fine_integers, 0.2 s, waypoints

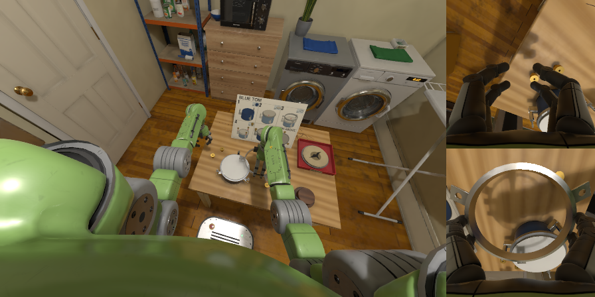R 505 -85 878, 1 -1 -100, -100 -2 -1, 126, tips 18 -89 136, 18 90 136, -18 90 136, -18 -90 136. L 550 271 870, 0 0 -100, 51 -86 0, 38, tips 19 27 146, 18 -27 147, -18 -27 146, -18 27 147. Base. Camera 100 18 1635, 49 13 -86, 26 -97 0
50475,-8499,87785,-22390,21982,-237,12610,1845,-8900,13598,1842,8979,13608,-1842,8969,13623,-1842,-8974,13636,54997,27067,86956,30309,8227,-32,3817,1886,2741,14629,1842,-2676,14673,-1842,-2665,14647,-1842,2666,14655,0,0,0

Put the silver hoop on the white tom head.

48492,-3278,88245,-24389,19790,-14,12610,1823,-7274,14311,1842,6256,14717,-1842,6256,14726,-1842,-6231,14756,54967,27074,86975,30316,8229,-32,3808,1887,2709,14619,1842,-2615,14647,-1842,-2663,14649,-1842,2607,14654,-6,10,2
